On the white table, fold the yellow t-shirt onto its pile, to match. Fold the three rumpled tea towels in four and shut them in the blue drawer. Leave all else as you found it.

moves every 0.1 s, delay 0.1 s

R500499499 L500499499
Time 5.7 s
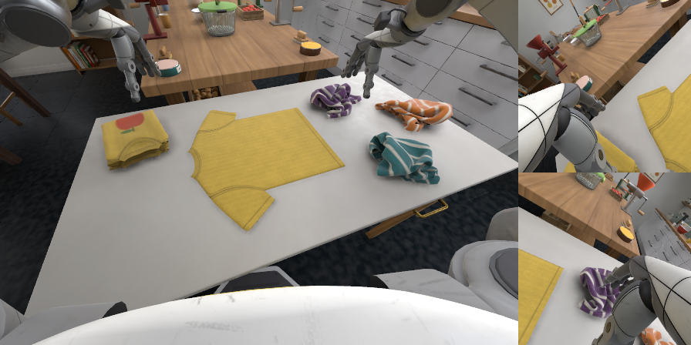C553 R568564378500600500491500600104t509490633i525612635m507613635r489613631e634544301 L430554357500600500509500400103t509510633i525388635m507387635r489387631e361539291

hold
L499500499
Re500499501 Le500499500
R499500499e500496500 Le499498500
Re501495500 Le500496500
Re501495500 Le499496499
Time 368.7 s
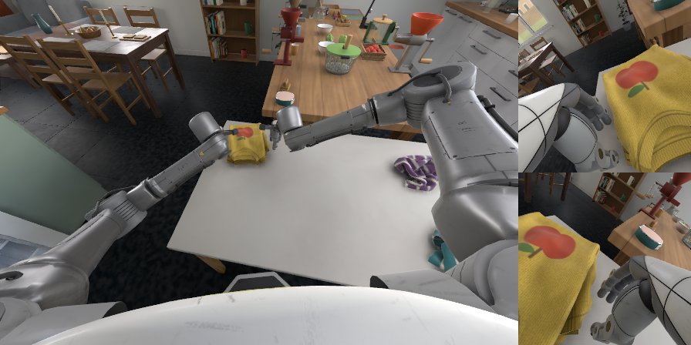C553 R517641397491600499502501600039t514523634i525578635m507579635r488579631e593550334 L458639385509600501522499402040t514478634i525422635m507421635r489421631e401614296

R517487493 L493488492
R515485490 L495487492
R513482487 L495484491
R511480485 L496482490
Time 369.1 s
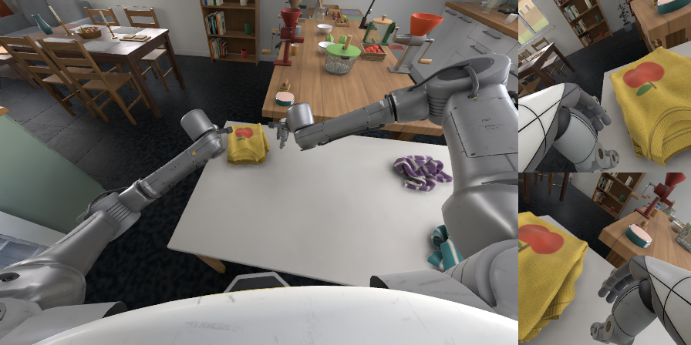C553 R524635393491600500502501600040t514523634i525579635m507579635r488579631e600546330 L455634381509600501522499402040t514478634i525422635m507421635r489421631e398614295

R509479483 L496482490
R507479483 L497482491
R504482485 L498484492
R502486487e504487496 L499487494
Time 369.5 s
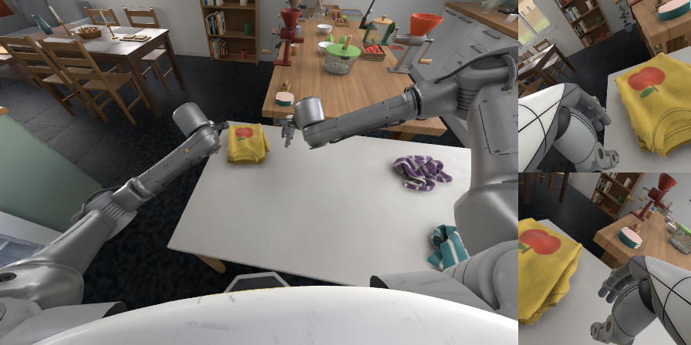C553 R527627387491600500502500600040t514523634i525579635m507579635r488579631e605541327 L454627378509600501522499402040t514478634i525422635m507421635r489421631e396613296

R500491491 L500492496e498496505
hold
hold
hold
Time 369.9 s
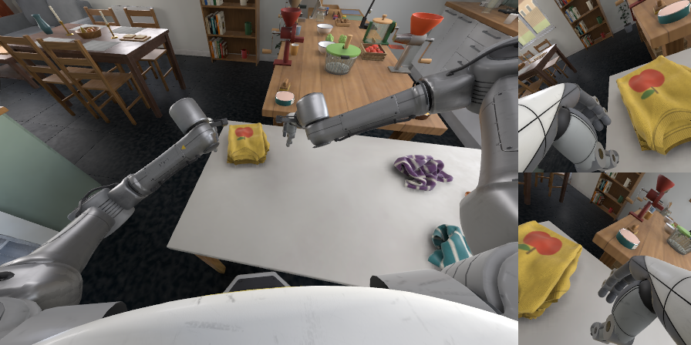C553 R527624384491600499502501600040t514523634i525579635m507579635r488579631e606537326 L454624377509600501522499402040t514478634i525422635m507421635r489421631e395611297

R499499500r500501500 L500499500
R493499502500498500500t499496500i500504500m500504500r500504500 L502499503500501500500t500503500i500496500m500496500r500496500
R485499506500496500500t499493500i500507500m500507500r500508500 L505499508501503500500t499506500i500493500m500493500r500493500
R478499510501494501500t498490500i500510500m500510500r500510500 L509500513501506499500t498509500i500490500m500490500r500490500
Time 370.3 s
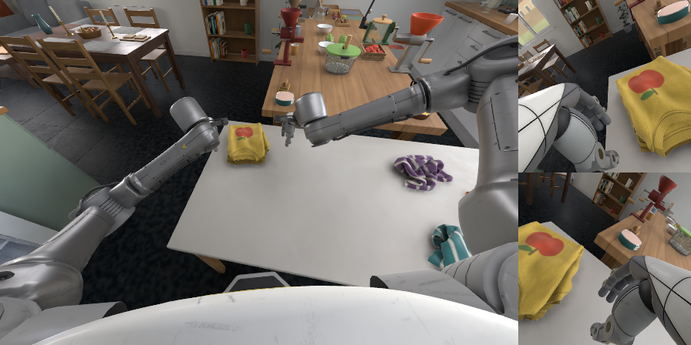C553 R524624386491600499499501600047t513520634i525582635m507582635r488583631e604537327 L455624379509600501520499402046t514480634i525418635m507418635r489417631e396610298

R473499512501493501500t498489500i500511500m500511500r500511500 L511500515501507499500t498511500i500489500m500489500r500489500
R473500511501492501500t498489500i500511500m500511500r500511500 L512500516502508499500t498511500i500489500m500489500r500489500
R474500511502492501500t498489500i500511500m500511500r500511500e481503510 L511500515502508499500t498511499i500489500m500489500r500489500
R476500511502492501500t499491500i500508500m500509500r500508500 L510500514502508499500t499509499i500491500m500491500r500491500
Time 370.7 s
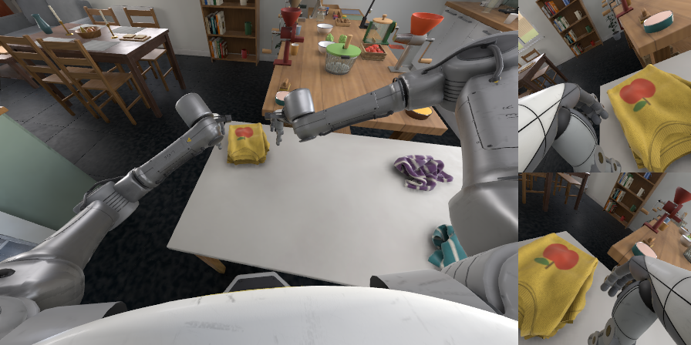C553 R513624391490599499488500599074t511506634i525596635m507596635r488597631e596539331 L460624386510600501508500400073t511493634i525404636m507404636r489403632e399608301

R478500511502492501500m500505500 L510500514502508499500
R480501510502492501500 L510501514502508499500
R481502510501492501500 L510502513502508499500
R483502510501493501500 L510502512502508499500
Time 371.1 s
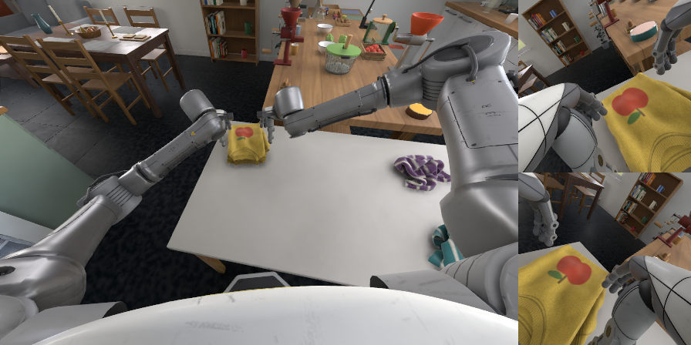C553 R504625396489599499476498597084t510501634i525601635m507601635r488601631e590540335 L464625393511599502496502400083t511499633i525399636m507399636r489398632e401606304

R484502509502493501500 L509502512502507499500
R485504508502494501500 L509504511501506500500
R487507509501495501500 L509507511501505500500
R489514509e483514506 L508514510
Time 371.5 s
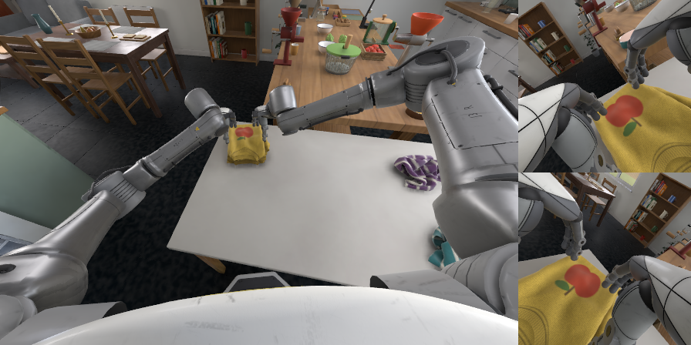C553 R497628401488599500467497594084t510501634i525601635m507601635r488601631e584543337 L469628398511599502487504401083t511499633i525399636m507399636r489398632e404604307

R491520507e485518505 L507521509e506502500
R494521503e489520503 L504522505e508507499
R499520500e494519502 L501519501e507510496
R500514499e497515501 L501515498e504507496
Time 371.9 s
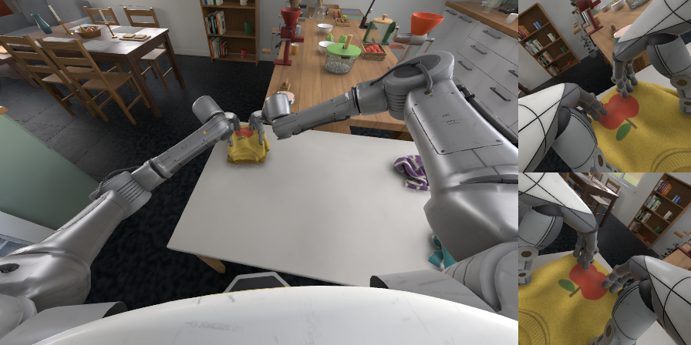C553 R495637403488599499467497594084t510501634i525601635m507601635r488601631e580550338 L470637401512599502486504401084t511499633i525399636m507399636r489398632e407607306

R501511498t500502500i500497500m500499500r501498500e497512500 L501510498e503504498
Rt500508501i500494501m500497500r501494500 L500505499
R500502499t500513501i499492501m500496500r500494500 L500502499
Rt500509500i500495500r500495500
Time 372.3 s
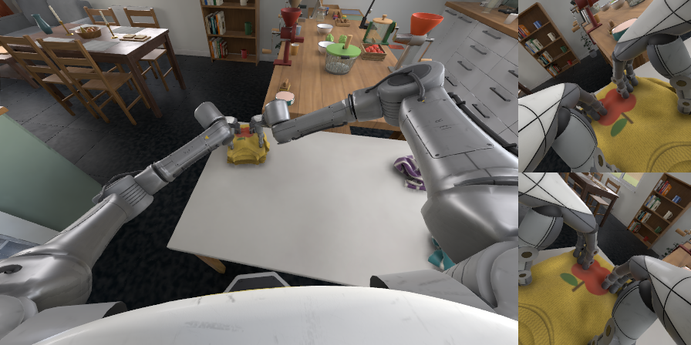C553 R495639403488599500467496594075t511506635i525596636m507599635r489597631e580553338 L471640401512599503486504401084t511499633i525399636m507399636r489398632e407608306

Rt499503500i500499500
Rt499499499i500500499m500498500r500496500 Lt500501501
R500501499t499498499m500497500r500495500
R500502499t499498499 L500501499
R500503499t500499500i500499500m500496500r500496500 L500502499
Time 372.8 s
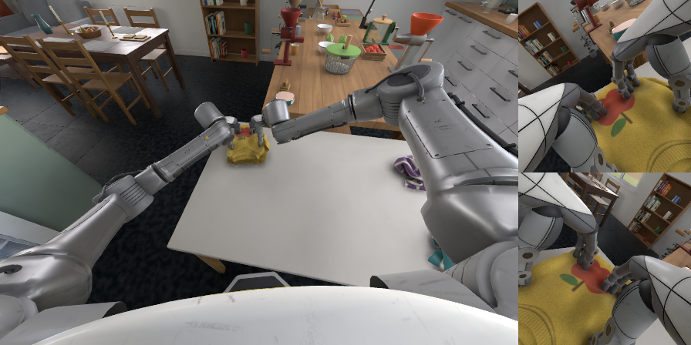C553 R495640403488599500467496594072t512508634i525594635m507597635r489592631e580553338 L471640401512599503486504401084t510499634i525399636m507399635r489398632e407608306

Ri500498500r500497500 Lt500497500i500503500m500502500r500503500
Lt500488501i500507501m500504500r500506500
R501503498i500499500 L500502499t500480500i500511501m500506500
Lt500482500r500504500
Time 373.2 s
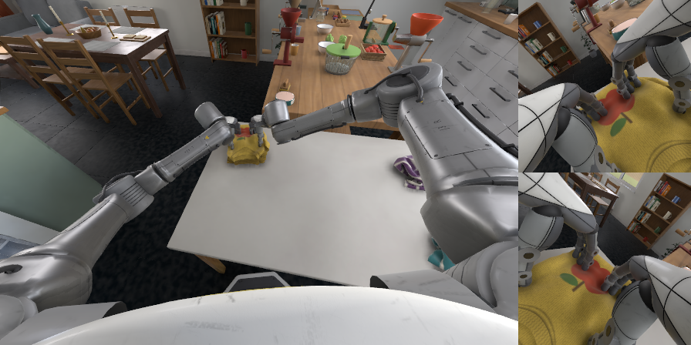C553 R494640404488599500467496594071t511507634i525593635m507596635r489590631e580553338 L471640401512599502486504401080t511497634i525401636m507400635r489401631e407608306

L500503499t500490500i500504500r500503500
R500504498 Lt499496499i500502499m500504500r500505500
L500502500t499499499i500501499r500506500
Lt499499499m500504500r500506500
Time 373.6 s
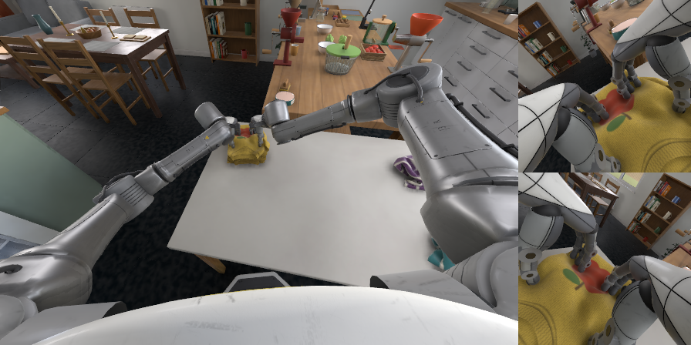C553 R494640404488599500467496594071t512508634i525593635m507596635r489590631e579553339 L471640401512599502486504401065t512488635i525409636m507404635r489406631e407608306

R501503498 Li500502500m500504500r500506500
L500502499r500505500
Rt500499499 Lt500498500m500503500
R500504498 Lr500503500
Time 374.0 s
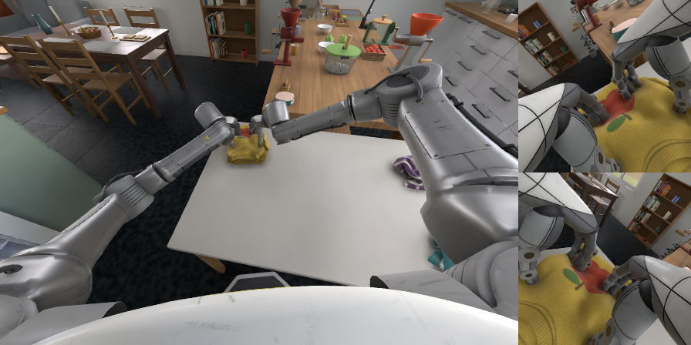C553 R494640404488599500467496594071t511508634i525593635m507596635r489590631e580553339 L471640401512599502486504401063t512489634i525410636m507409635r489413632e407608306

Rt500499500r500498500 Lt500499500m500502500
Rt500501500i500499500m500497500r500497500 L500503499
hold
Rm500497500
hold
Ri500499500
R501503498 L500502499
R501496498 L500495498
